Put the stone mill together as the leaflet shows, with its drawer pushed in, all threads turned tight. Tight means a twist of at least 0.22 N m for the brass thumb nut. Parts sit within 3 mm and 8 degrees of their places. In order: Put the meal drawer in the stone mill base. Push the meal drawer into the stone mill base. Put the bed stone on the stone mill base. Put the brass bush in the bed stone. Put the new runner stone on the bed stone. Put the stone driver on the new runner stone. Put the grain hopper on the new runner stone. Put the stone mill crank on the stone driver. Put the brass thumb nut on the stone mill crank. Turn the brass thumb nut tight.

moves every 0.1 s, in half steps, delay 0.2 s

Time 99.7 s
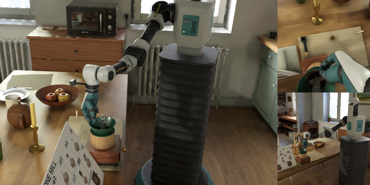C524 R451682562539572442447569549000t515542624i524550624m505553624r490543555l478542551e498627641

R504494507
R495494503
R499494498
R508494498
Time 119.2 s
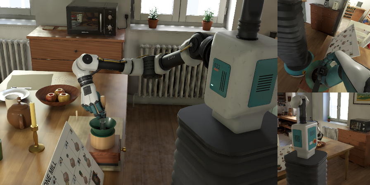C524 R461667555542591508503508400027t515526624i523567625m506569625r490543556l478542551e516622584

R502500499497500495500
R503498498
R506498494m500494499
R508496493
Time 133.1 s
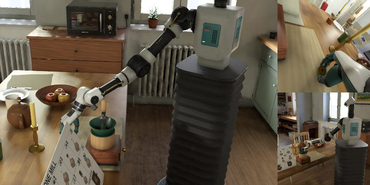C524 R419719590500600500426499433029t515524625i524569626m506568626r490540566l479539560e504639637

Rt501515496r500500497l501501497
R504480500i499492498r500500497
R505454501r500500497l501501498
R511430498500496500500r500500497l500500498
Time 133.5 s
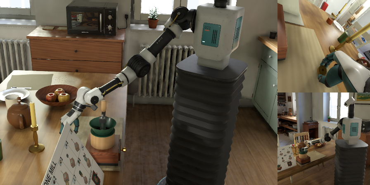C524 R419719590500600500426500433026t515527624i524568625m506568625r490540563l479539557e504639637

R520412490500488500500t502515496m500494498r500500497l500500498
R529404482500484500500t502517496i499490498m499493498l500500498
R537408473499484498500t502519495m499492498r500501497l500501498
R545414466499484498500i498489497m499491497l500501498
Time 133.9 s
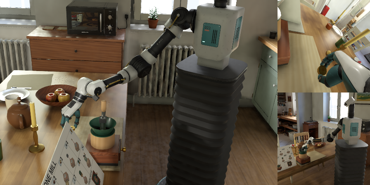C524 R422704588499600500430499429026t515527624i524568625m507568625r490540559l479540554e506643647

R549418458500486500500m500491497
R551422457500488500500r500501499l500501499
R552424454499490498500
R554426453499490498500
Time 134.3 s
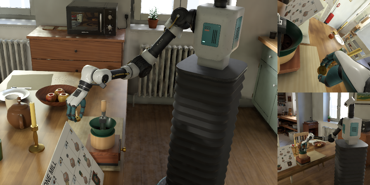C524 R431686580499600500438499422025t515527624i524567625m506568625r490541557l478541552e507645652

R555428452500490500500t503519494r499501499
R560432452500490500500
R563434450500490500500
R565444449502490499500
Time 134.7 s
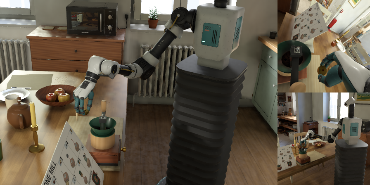C524 R443671570499600499444499417025t515527624i524567625m506568625r490542556l478542551e509646646

R571456447502490499500
R568476454500490500500
R555496464500492500500
R538506477499494498500
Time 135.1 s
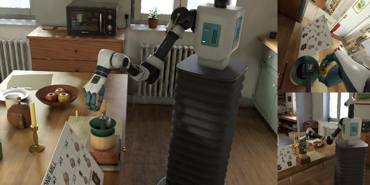C524 R457661559499600500450499413025t515527624i524567625m506568625r490542556l478542551e516647634

hold
hold
hold
hold
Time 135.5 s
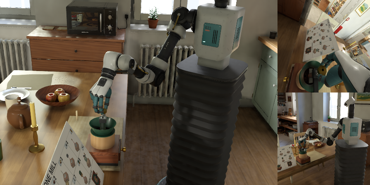C524 R463662555500600499453499412025t515527624i524567625m506568625r490542556l478542551e522648629

R504496500
hold
R504498500t501519494m500492497r500501500
R504498500
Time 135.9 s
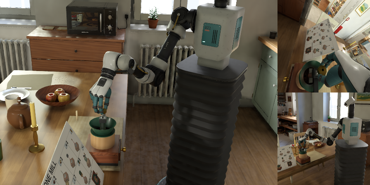C524 R463662555500600499453499412025t515527624i524567625m506568625r490542556l478542551e522648629

hold
hold
R503502501
R502508503501502502500
